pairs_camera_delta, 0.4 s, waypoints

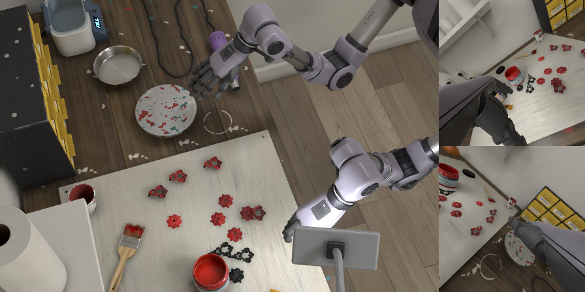R 24 -165 1791, 5 50 87, -91 38 -16, 28, tips 60 100 77, 30 139 102, 5 148 107, -20 141 101, -44 120 88. L 216 192 1574, 5 50 87, 91 -38 16, 96, tips 15 12 123, 26 -105 124, 5 -106 125, -11 -40 66, -27 -37 60. Base. Camera 2402, -5 -50 -87

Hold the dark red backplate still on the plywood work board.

R: position x=+0 y=+0 z=+0 grip=-28 thumb thumb_x=-27 thumb_y=-21 thumb_z=+17 index index_x=-3 index_y=-28 index_z=+19 middle middle_x=+0 middle_y=-109 middle_z=-39 ring ring_x=+9 ring_y=-104 ring_z=-41 little little_x=+18 little_y=-85 little_z=-29 | L: thumb thumb_x=+0 thumb_y=+0 thumb_z=+0 ring ring_x=+0 ring_y=+0 ring_z=+0 little little_x=+0 little_y=+0 little_z=+0 | base forward=+0 left=+0 turn_left=+0.0
